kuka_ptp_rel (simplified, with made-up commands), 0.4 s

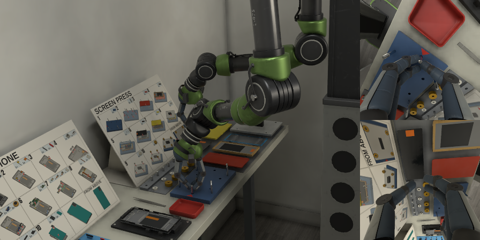R joints -18 -8 95 -14 -49 -158, 460 -122 930, 0 0 -100, -100 -2 0, 16, tips 0 -17 145, 12 16 147, -12 16 147. L joints -33 -16 87 -41 -62 -102, 337 134 845, -6 5 -100, 86 51 -3, 0, tips 0 9 145, 12 -9 147, -12 -4 146. Torso joints 843. Base. Camera -354 1346 1599, 47 -80 -36, -87 -48 -8

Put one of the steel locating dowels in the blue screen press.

R: GRIP(15.8)
L: PTP_REL {A1 0.09, A2 0.09, A3 -0.40, A4 -0.10, A5 0.27, A6 0.15}
